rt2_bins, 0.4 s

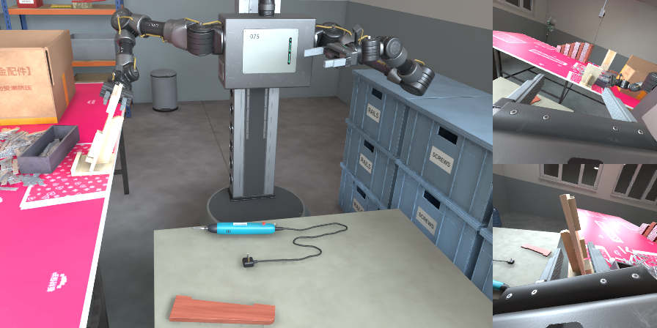R 248 -584 463, 99 -4 -10, 1 -91 41, 47. L 427 79 646, 24 -97 -7, -96 -24 10, 110. Camera 1748 -424 918, -89 19 -43, 20 98 2

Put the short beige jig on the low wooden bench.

0 167 128 126 128 128 127 158 128 128 128 128 128 128 0
